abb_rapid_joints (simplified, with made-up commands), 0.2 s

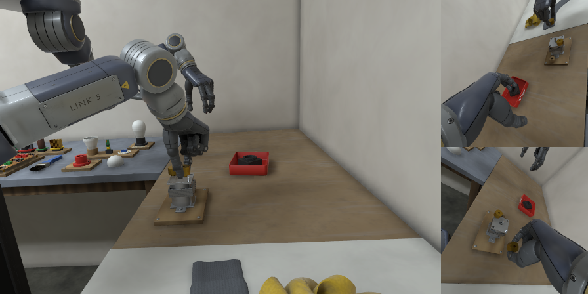R joints 2 48 -54 78 60 -76 -35, 435 119 131, 0 0 -100, 0 100 0, 9, tips 15 30 124, 15 64 125, 7 45 63, -10 43 56, -22 42 51. L joints 107 56 -60 92 85 -95 -52, 322 501 206, 0 0 -100, -88 48 0, 74, tips 15 -2 124, 24 -92 126, 6 -91 126, -10 -40 66, -21 -39 59. Torso joints 628. Base. Camera 692 -389 326, -31 91 -26, 95 30 -6
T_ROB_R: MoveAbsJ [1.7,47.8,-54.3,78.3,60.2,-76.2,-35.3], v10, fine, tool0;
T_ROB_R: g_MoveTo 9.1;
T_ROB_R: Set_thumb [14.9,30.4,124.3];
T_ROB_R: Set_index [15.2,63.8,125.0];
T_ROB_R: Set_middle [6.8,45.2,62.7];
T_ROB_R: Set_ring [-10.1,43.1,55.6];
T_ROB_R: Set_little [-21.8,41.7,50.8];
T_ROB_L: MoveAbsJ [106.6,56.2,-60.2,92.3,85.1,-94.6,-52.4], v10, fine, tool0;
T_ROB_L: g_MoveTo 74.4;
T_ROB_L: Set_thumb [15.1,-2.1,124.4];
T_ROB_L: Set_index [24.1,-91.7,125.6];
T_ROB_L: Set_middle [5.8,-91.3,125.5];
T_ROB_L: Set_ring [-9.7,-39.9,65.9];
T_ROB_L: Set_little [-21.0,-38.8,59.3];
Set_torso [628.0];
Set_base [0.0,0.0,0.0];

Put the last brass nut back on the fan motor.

T_ROB_R: MoveAbsJ [-1.7,50.7,-53.6,72.8,65.8,-77.9,-44.3], v150, fine, tool0;
T_ROB_R: g_MoveTo 0.0;
T_ROB_R: Set_thumb [18.0,51.5,117.2];
T_ROB_R: Set_index [18.1,44.5,117.9];
T_ROB_R: Set_middle [6.8,44.5,62.6];
T_ROB_R: Set_ring [-10.2,43.4,55.4];
T_ROB_R: Set_little [-21.4,41.7,50.8];
T_ROB_L: g_MoveTo 74.1;
T_ROB_L: Set_thumb [15.2,-2.3,124.4];
T_ROB_L: Set_index [24.1,-92.0,125.6];
T_ROB_L: Set_middle [5.9,-92.0,125.6];
T_ROB_L: Set_ring [-9.7,-39.9,66.1];
T_ROB_L: Set_little [-20.7,-38.8,59.3];
Set_base [-0.1,0.0,0.0];
